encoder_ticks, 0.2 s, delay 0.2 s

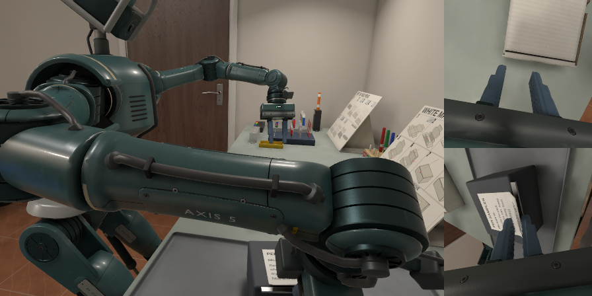R joints 81 76 -85 63 125 -92 -10, 435 -489 903, 3 59 -81, -5 -81 -59, 12. L joints 106 32 -110 78 124 -67 -54, 543 108 947, -1 -38 -92, -100 3 0, 34. Torso joints 331. Base. Camera 319 -783 1165, 4 96 -27, 100 -4 1
2975,2916,1075,2770,3474,997,1931,12,3259,2410,791,2941,3461,1282,1438,34,331,0,0,2048

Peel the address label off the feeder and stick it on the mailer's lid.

2987,2917,1083,2771,3466,980,1942,0,3259,2410,791,2941,3461,1282,1438,34,331,0,0,2048
